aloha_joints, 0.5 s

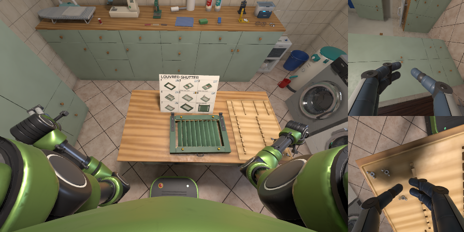R joints 52 18 73 -31 -68 -125, 369 -674 85, -1 3 -100, 20 98 3, 12, tips 0 -15 145, 12 14 146, -12 14 146. L joints 51 0 141 0 -105 -4, 391 589 423, 64 72 -26, -20 -17 -96, 20, tips 0 19 146, 12 -18 147, -12 -18 147. Torso joints 762. Base. Camera 99 1 931, 49 1 -87, 2 -100 0
[0.884, -0.004, 2.455, -0.002, -1.839, -0.066, 0.16, 0.000, 0.019, 0.146, 0.012, -0.018, 0.147, -0.012, -0.018, 0.147, 0.908, 0.315, 1.283, -0.544, -1.190, -2.182, 0.09, 0.000, -0.015, 0.145, 0.012, 0.014, 0.146, -0.012, 0.014, 0.146, 0.762, 0.000, 0.000, 0.000]

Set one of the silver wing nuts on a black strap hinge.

[0.884, -0.004, 2.454, -0.002, -1.839, -0.066, 0.16, 0.000, 0.019, 0.146, 0.012, -0.018, 0.147, -0.012, -0.018, 0.147, 1.037, 0.543, 0.861, -0.569, -0.968, -2.156, 0.10, 0.000, -0.015, 0.146, 0.012, 0.014, 0.146, -0.012, 0.014, 0.146, 0.762, 0.000, 0.000, 0.000]
